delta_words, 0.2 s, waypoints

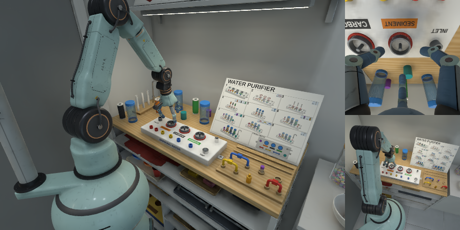R -31 505 917, 13 98 15, -31 -11 94, 81, tips 0 -49 147, 42 24 147, -42 24 147. Base. Camera 591, -3 48 88, 100 5 0

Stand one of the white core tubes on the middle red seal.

R left 16 up 7 away 15 tipnear 1 cw 3 tipleft 2 open 1t500501500i500500500m500500500 B500500500
